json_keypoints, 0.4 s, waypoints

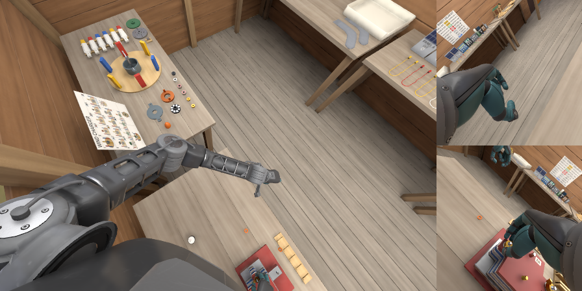R -13 -273 149, 0 2 -100, 97 -25 0, 21, tips 14 28 125, 24 63 126, 6 65 126, -10 40 66. L 411 -164 158, 0 0 -100, -51 86 0, 18, tips 17 -24 107, 17 -70 108, 6 -43 74, -10 -40 66. Base. Camera 208 24 997, 30 15 -94, 44 -90 0
{"right": {"points": [-13.0, -274.6, 268.6, -32.9, -267.3, 148.7, 7.0, -277.7, 148.5], "thumb": [13.7, 27.6, 125.0], "index": [23.5, 62.9, 125.5], "middle": [6.3, 64.9, 125.9], "ring": [-10.0, 40.3, 66.4]}, "left": {"points": [411.5, -164.5, 277.6, 401.7, -148.0, 157.6, 421.2, -180.6, 157.5], "thumb": [17.4, -23.8, 106.6], "index": [17.2, -70.1, 107.9], "middle": [6.0, -43.4, 74.1], "ring": [-9.8, -40.3, 65.7]}, "base": [0.0, 0.0, 0.000]}

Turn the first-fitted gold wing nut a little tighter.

{"right": {"points": [-12.8, -275.9, 268.4, -24.2, -268.1, 148.5, -1.4, -281.3, 148.3], "thumb": [21.1, 38.2, 122.4], "index": [23.5, 62.5, 125.8], "middle": [5.5, 56.7, 123.1], "ring": [-9.4, 40.3, 65.8]}, "left": {"points": [411.0, -165.2, 277.4, 401.1, -148.8, 157.4, 420.6, -181.3, 157.3], "thumb": [18.0, -24.0, 107.4], "index": [17.2, -70.1, 107.8], "middle": [6.1, -43.4, 73.6], "ring": [-9.8, -40.1, 65.6]}, "base": [0.0, -0.1, 0.000]}
